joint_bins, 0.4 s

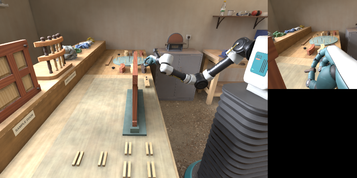R joints 26 23 92 -38 -77 105, 551 -519 242, 70 -37 -62, -22 -93 30, 2, tips 18 34 106, 19 59 108, 6 44 68, -10 42 60, -21 41 54. Torso joints 402. Base. Camera 837 611 598, -16 -88 -44, -98 18 1

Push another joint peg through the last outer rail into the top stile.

124 114 144 96 160 155 0 128 128 128 128 128 128 128 128 128 128 128 128 128 128 128 128 128 128 128
